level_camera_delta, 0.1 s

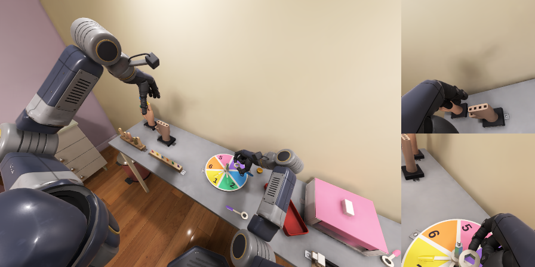R 170 555 361, -49 87 -9, -16 1 99, 14, tips 17 27 107, 17 66 108, 6 45 63, -10 43 57, -21 41 52. L -187 260 448, 0 100 0, -14 0 -99, 96, tips 15 12 123, 21 -106 124, 4 -106 125, -13 -107 122, -28 -104 102. Base. Camera 655, 0 68 73, 100 0 0

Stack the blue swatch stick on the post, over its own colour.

R474506527501488500486t500506497i501491496m500500500r500500500l500501499 L500500500500500500500 B500500500
